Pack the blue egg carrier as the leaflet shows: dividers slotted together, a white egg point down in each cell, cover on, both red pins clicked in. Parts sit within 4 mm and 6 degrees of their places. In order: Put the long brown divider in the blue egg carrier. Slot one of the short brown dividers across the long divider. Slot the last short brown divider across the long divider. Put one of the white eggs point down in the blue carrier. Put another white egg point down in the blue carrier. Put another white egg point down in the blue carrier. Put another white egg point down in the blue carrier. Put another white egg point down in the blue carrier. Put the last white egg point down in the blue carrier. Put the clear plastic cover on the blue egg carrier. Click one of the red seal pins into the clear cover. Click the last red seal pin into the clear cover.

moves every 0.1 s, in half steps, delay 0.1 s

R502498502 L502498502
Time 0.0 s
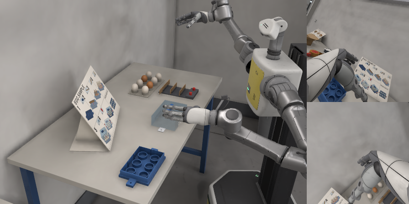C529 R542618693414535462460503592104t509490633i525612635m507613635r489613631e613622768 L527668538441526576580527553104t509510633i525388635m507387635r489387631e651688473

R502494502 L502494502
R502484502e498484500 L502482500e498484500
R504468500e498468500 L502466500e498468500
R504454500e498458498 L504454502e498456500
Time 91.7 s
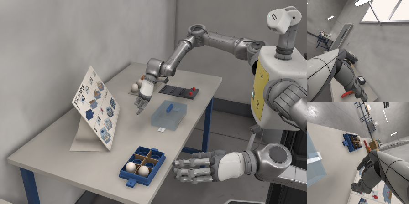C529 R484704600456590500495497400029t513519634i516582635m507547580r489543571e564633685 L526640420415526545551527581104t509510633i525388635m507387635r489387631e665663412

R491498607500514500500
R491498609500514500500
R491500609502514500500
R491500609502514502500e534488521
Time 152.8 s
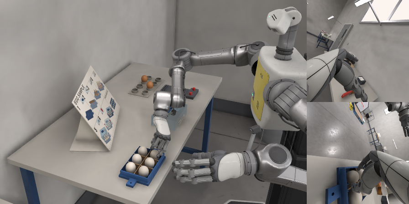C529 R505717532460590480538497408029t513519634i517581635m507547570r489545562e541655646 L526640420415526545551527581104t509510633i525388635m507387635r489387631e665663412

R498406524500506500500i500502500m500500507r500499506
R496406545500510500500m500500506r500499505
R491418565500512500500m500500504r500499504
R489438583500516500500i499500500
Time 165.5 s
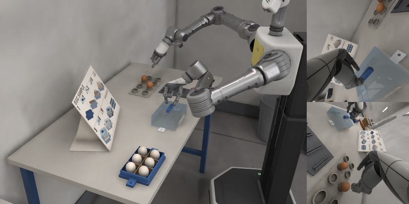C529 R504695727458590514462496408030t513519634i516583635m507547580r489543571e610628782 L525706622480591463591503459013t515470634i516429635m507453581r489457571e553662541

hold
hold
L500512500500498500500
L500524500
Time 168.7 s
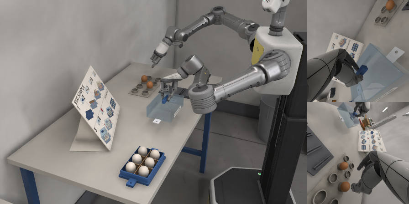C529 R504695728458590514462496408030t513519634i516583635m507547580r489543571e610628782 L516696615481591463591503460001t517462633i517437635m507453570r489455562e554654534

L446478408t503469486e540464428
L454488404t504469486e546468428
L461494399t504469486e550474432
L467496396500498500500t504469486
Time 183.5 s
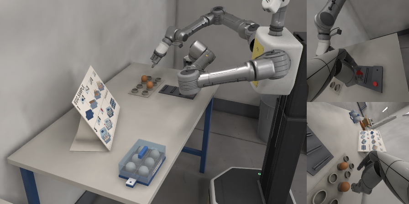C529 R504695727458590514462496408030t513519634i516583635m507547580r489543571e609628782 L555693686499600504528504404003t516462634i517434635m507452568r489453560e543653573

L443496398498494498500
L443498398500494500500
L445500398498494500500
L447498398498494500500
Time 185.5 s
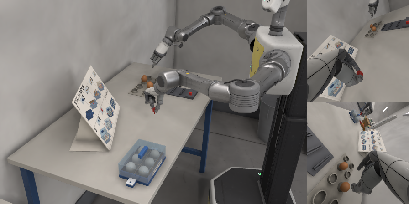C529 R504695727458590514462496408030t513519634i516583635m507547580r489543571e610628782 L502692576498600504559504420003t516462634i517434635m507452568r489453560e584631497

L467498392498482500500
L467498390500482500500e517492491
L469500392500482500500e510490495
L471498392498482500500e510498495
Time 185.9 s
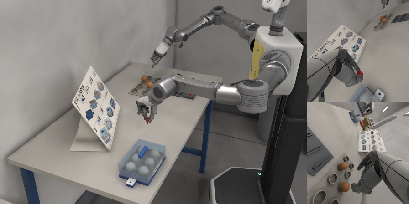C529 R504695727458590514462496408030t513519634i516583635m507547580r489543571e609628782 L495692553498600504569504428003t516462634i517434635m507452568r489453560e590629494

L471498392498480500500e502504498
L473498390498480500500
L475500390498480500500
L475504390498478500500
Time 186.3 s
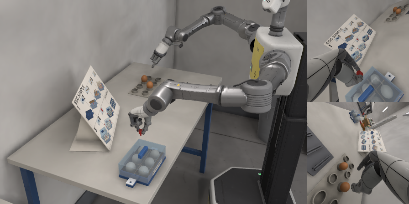C529 R504695727458590514462497408030t513519634i516583635m507547580r489543571e610628782 L488692529498600503578503438003t516462634i517434635m507452568r489453560e592628493

L475512392498478500500
L477530398500478500500
L480548407498480502500e477530512
L488574425498482502500e477538514
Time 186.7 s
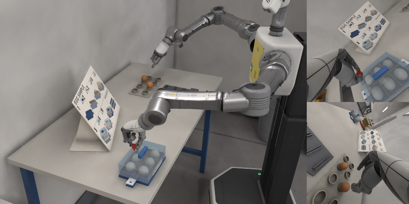C529 R504695727458590514462497408030t513519634i516583635m507547580r489543571e610628782 L483694509498600503586503449003t516462634i517434635m507452568r489453560e591632493

L491588445498486500500
L495588468498492500500
L497576488
L502554500498498502500
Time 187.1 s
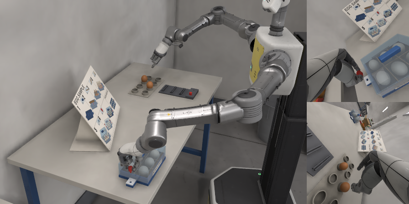C529 R504695727458590514462497408030t513519634i516583635m507547580r489543571e610628782 L480712493498600503592503460003t516462634i517434635m507452568r489453560e586641496

L504528502
L502508502
L502502502498500500500
hold
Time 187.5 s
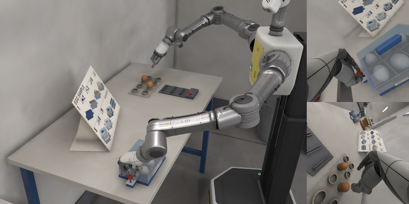C529 R504695727458590514462497408030t513519634i516583635m507547580r489543571e610628782 L479720493497600503592504461003t516462634i517434635m507452568r489453560e585646497

hold
L502496502
hold
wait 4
L502496506
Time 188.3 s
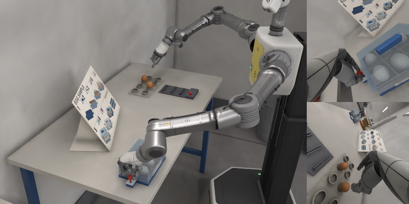C529 R504695727458590514462497408030t513519634i516583635m507547580r489543571e610628782 L479721493497600502592503461003t516462634i517434635m507452568r489453560e585646497

hold
hold
hold
L504502504t504477491i504524490m500500501
L504506504502500502500t505470486i506531485
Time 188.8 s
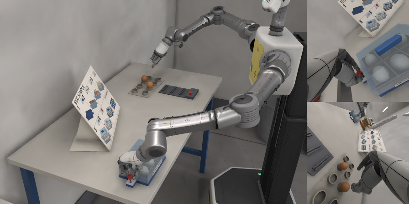C529 R504695727458590514462497408030t513519634i516583635m507547580r489543571e610628782 L479720493497600502592503461003t516462634i517434635m507452568r489453560e585645497

L504508504t505469486i506531485
L504506502t505469486i506532485
Lt505469486m500500499
Lt505469486
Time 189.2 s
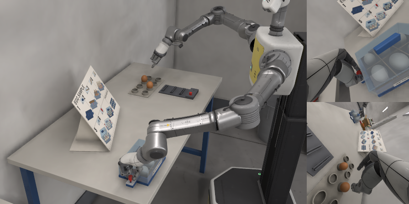C529 R504695727458590514462497408030t513519634i516583635m507547580r489543571e610628782 L480722493496600503592504461002t517462633i517434635m507452568r489453560e586647497

L502498502
hold
hold
hold
L502498500
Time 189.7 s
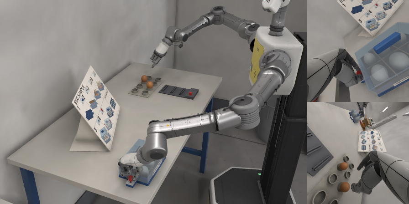C529 R504695727458590514462497408030t513519634i516583635m507547580r489543571e609628782 L480723493497600503592504461003t517462634i518435635m507452567r489453560e586647497

L502502498
L502508500
L504514502
L504520502
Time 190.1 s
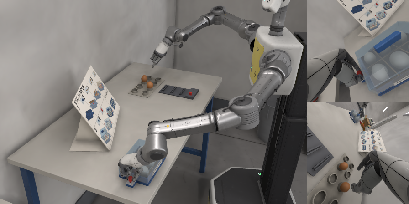C529 R504695727458590514462497408030t513519634i516583635m507547580r489543571e609628782 L480723493496600503592505461003t517462634i518435635m507452567r489453560e585647497

L502524502
L502524502
L502524502
L502524502
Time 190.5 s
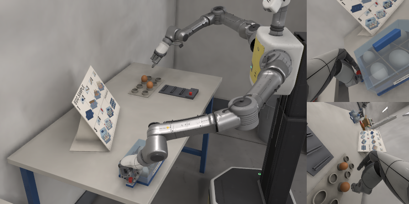C529 R504695727458590514462496408030t513519634i516583635m507547580r489543571e609628782 L480725493496600503592505461002t517462633i518435635m507452567r489453560e585649498

Lt503468485
L504508502t503468485
L504500502t503468486
L502496502t503468485e496492502
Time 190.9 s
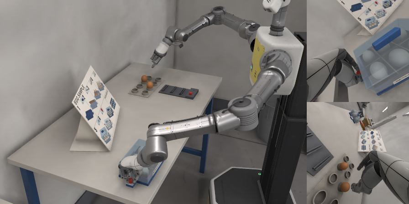C529 R504695727458590514462497408030t513519634i516583635m507547580r489543571e609628782 L480726493496600503592505461002t517462633i518435635m507452567r489453560e584650498

L502494502t503468485
Lt503468485
L504494502t503468485
Lt503468485
Lt503468485
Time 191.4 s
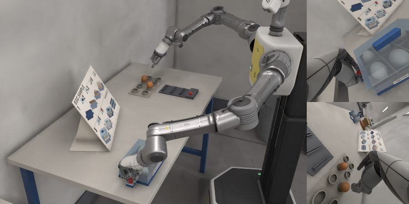C529 R504695727458590514462497408030t513519634i516583635m507547580r489543571e610628782 L480725493497600503592504461003t517462634i518435635m507452567r489453560e585648498

Lt503476490i504525489
Lt501491497i501509497
L502494502t500501500i501500500
Li501499500
hold
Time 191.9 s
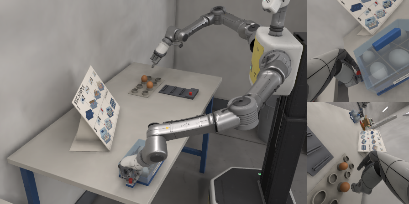C529 R504695727458590514462497408030t513519634i516583635m507547580r489543571e610628782 L480725493497600503592504461005t516463634i517434635m507452567r489453560e585648498

Lt500500499i500499500
Lt500502500i500498500
Lt499506500i499495500m500501504r500501503
Lm500501506r500501506
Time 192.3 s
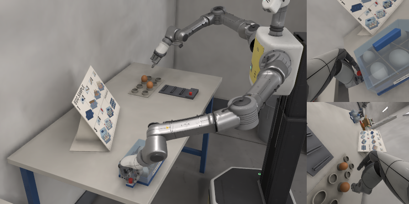C529 R504695727458590514462497408030t513519634i516583635m507547580r489543571e610628782 L480725493496600503592504461008t516466634i518431635m507452568r489453560e585648498

Li499498500m500500506r500501506
L502494502m500500503r500501506
L502476502m500500502r500502504
L504450504m500500502r500502504
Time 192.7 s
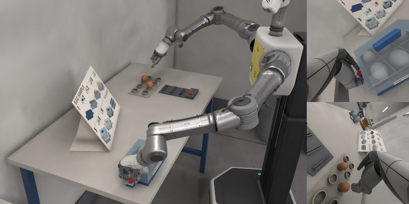C529 R504695727458590514462497408030t513519634i516583635m507547580r489543571e610628782 L479724493497600503592504461014t515470634i517428635m507453574r489455568e585648498

L507422511500502500500m500500502
L508404523498506500500m500500502
L512404545496512502500m500500502
L516416569496518502500m500500502e513452491
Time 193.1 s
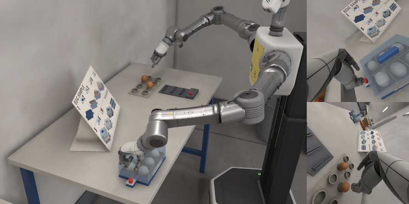C529 R504695727458590514462497408030t513519634i516583635m507547580r489543571e610628782 L480708496496600502591504458014t515470634i517428635m507453576r489457571e588640495

L521436589496524502500m499500502e509462493
L524456600496528502500m499500502e506472498
L527478606496530502500m500500502
L529490610496530502500m500500502
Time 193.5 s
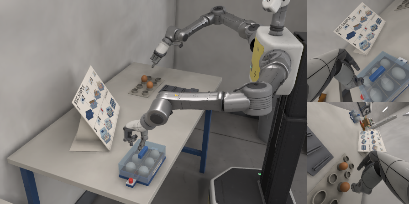C529 R504695727458590514462497408030t513519634i516583635m507547580r489543571e609628782 L484696515494600499582504442014t515470634i517428635m506453578r489457571e593630492

L531494612496530504500
L531498612496530504500
L533500610496530504500
L533498610496530504500
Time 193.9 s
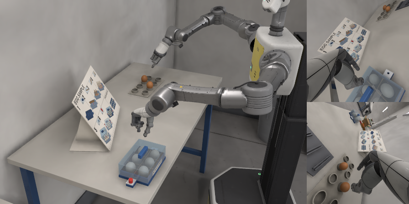C529 R504695727458590514462497408030t513519634i516583635m507547580r489543571e609628782 L491696538491599496567504426014t515470634i517428635m507453580r489457571e593629492

L535498609498530504500e479504512
L537500609498530504500
L539500607498530504500
L539498607499530506500
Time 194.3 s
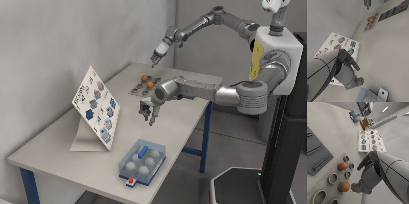C529 R504695727458590514462497408030t513519634i516583635m507547580r489543571e609628782 L498696562486599496549503413014t515470634i517428635m507453580r489457571e589630494

L541498605499530506500
L543500605499530506500
L543500605499530506500e460516527
L545500605499530506500e457514534
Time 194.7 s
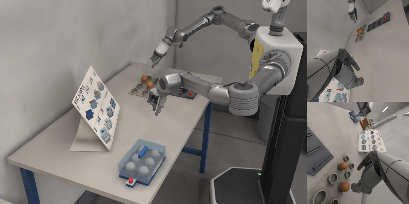C529 R504695727458590514462497408030t513519634i516583635m507547580r489543571e609628782 L506696584481598498528503404014t515470634i517428635m507453580r489457571e583634498

L547498602499530506500
L547498602500530506500
L549500600500530506500
L551500600500530506500
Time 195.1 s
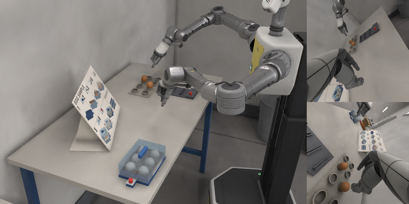C529 R504695727458590514462497408030t513519634i516583635m507547580r489543571e609628782 L515696607476597501506503400014t515470634i517428635m507453580r489457571e574637505

L551500600500528506500
L551500600502530506500
L552500598503530508500e453518560
L554498598503530508500
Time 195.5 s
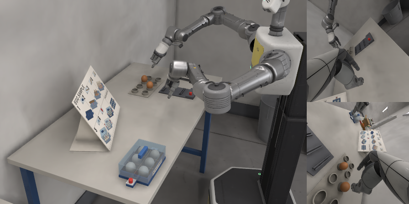C529 R504695727458590514462497408030t513519634i516583635m507547580r489543571e609628782 L524696626473596506487503401014t515470634i517428635m507453580r489457571e564643516

L556498596502530506500
L554498596502530506500
L556498594504528506500
L556500594504528506500
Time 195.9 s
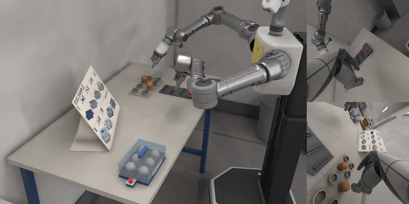C529 R504695727458590514462497408030t513519634i516583635m507547580r489543571e610628782 L536696650470594515463503407014t515470634i517428635m507453580r489457571e554646531

L558502592504530506500
L560506591504530506500
L560514589504528506500
L557528586504528506500
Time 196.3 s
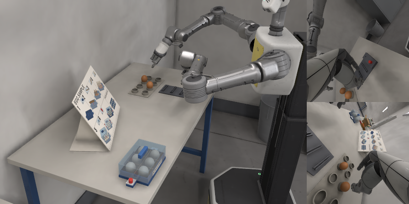C529 R504695728458590514462497408030t513519634i516583635m507547580r489543571e610628782 L548697671470593523444503417014t515470634i517428635m507453580r489457571e547650550

L550548574504526506500
L543566561504522504500
L529574536504514502500
L515570515504506502500
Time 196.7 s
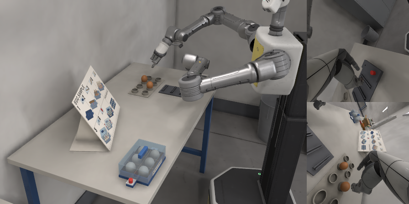C529 R504695728458590514462496408030t513519634i516583635m507547580r489543571e609628782 L558709686472591530430502429014t515470634i517428635m507453580r489457571e545657567

L506550501
L504530498
L502512498
L502502498
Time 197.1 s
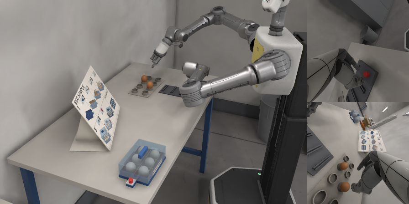C529 R504695727458590514462496408030t513519634i516583635m507547580r489543571e609628782 L559718688472591532429503430014t515470634i517428635m507453580r489457571e547666569

hold
hold
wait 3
L501498494
hold
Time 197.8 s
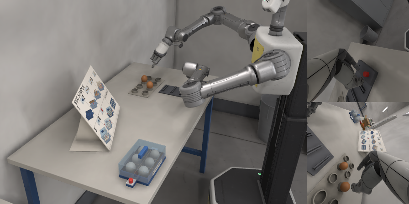C529 R504695727458590514462496408030t513519634i516583635m507547580r489543571e609628782 L559718688472591532429503429014t515470634i517428635m507453580r489457571e547666569

hold
hold
L502512496500502500500
L503524494
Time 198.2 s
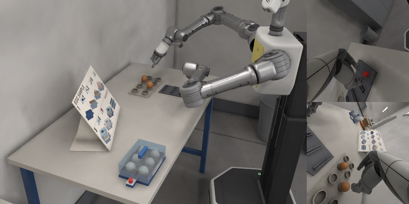C529 R504695727458590514462496408030t513519634i516583635m507547580r489543571e609628782 L559718687472591532429503429014t515470634i517428635m507453580r489457571e547666568

L503526494
L504522496
L502516498
L502510498
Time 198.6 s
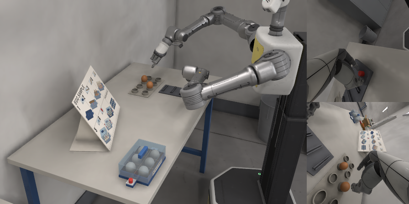C529 R504695727458590514462496408030t513519634i516583635m507547580r489543571e609628782 L559724686473591532429503430014t515470634i517428635m507453580r489457571e548669568

hold
Lt500500501
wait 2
Lt500498500i499501500
Lt501495500i500505500
Lt501494500i501508500
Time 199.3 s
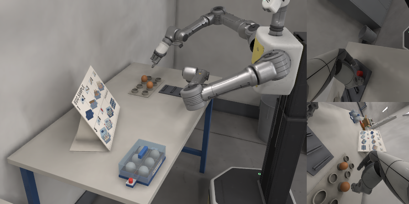C529 R504695727458590514462496408030t513519634i516583635m507547580r489543571e609628782 L559725686472591532429503430014t515470634i516428635m507453580r489457571e548670568

Li500505500
Lt501493499i500505500
Lt501493500i500500499
Lt501494498i501505498
